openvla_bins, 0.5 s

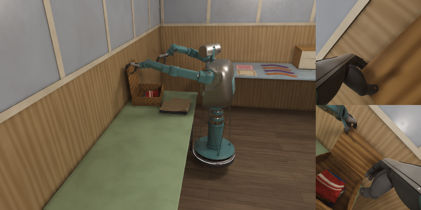R 32 -440 2505, -18 88 44, -98 -21 3, 35, tips 15 22 124, 21 72 125, 4 72 125. L -286 -335 2309, -61 68 41, 78 60 18, 47, tips 15 -16 124, 21 -78 126, 4 -78 125. Base. Camera 1040, -3 -90 -43

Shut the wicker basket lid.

128 128 128 128 130 129 92 128 128 128 128 128 128 128 128 128 136 129 127 129 127 130 126 128 128 128 128 128 128 128 128 128 128 128 128
